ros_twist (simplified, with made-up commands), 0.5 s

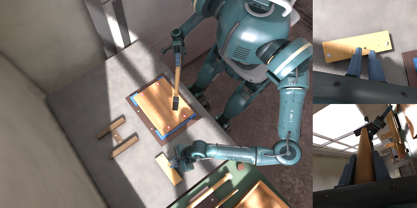R 280 -131 163, 59 79 15, -5 22 -97, 29. L 575 204 54, 47 -20 -86, -40 -92 0, 14. Base. Camera 695 342 1185, -19 -34 -92, -81 59 -5

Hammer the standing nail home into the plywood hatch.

right_twist: {linear: {x: -0.021, y: 0.011, z: -0.129}, angular: {x: -0.25, y: 0.15, z: 0.03}}
right_gripper: {position: 0.000}
left_twist: {linear: {x: 0.000, y: 0.000, z: 0.000}, angular: {x: 0.00, y: 0.00, z: 0.00}}
left_gripper: {position: 0.014}
cmd_vel: {linear: {x: 0.000, y: 0.000}, angular: {z: 0.000}}
